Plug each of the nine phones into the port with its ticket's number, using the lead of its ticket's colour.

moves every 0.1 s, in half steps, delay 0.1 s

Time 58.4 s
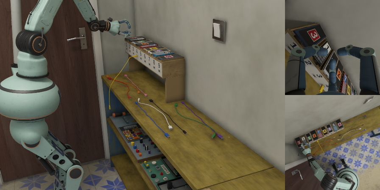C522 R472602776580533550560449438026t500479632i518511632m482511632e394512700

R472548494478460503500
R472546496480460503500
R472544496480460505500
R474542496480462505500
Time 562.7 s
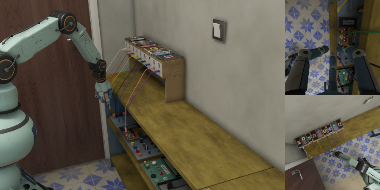C522 R437685688508596525599494489024t500480646i517510647m483510646e405556624

R500504500493466488500
R500504500493466488500
R500502500493466486500
R500502502491466487500
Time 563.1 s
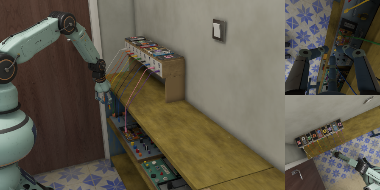C522 R437685688511597523598485516024t500480646i517510647m483510646e404557624

R500502502491466487500
R500504500491466489500
R500502500491466489500
R500502500493466486500
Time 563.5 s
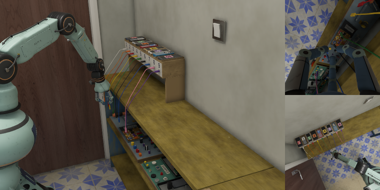C522 R437686688514597520589479541024t500480646i517510647m483510646e403558626

R500502502493466486500
R500502502491466489500
R500502500489466489500
R500502500491464489500
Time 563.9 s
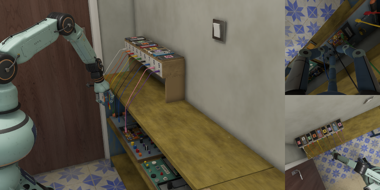C522 R437686688518597518573475564024t500480646i517510647m483510646e402558626

R500502502491466489500
R500504502491466487500
R500504500489466487500
R500504500489466489500
